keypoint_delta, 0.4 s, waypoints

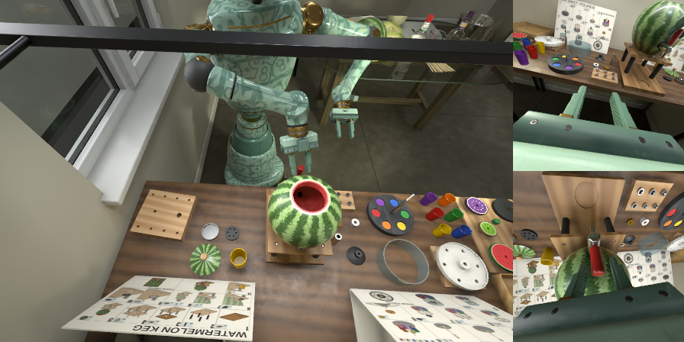R 157 628 435, 16 82 -55, 97 -2 24, 40. L 399 732 693, -2 31 -95, -100 2 2, 44. Base. Camera 877, 1 83 56, 100 -1 0

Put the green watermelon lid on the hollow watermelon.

R499490503500501502500501502 L500492500500500500500500500 B500500500
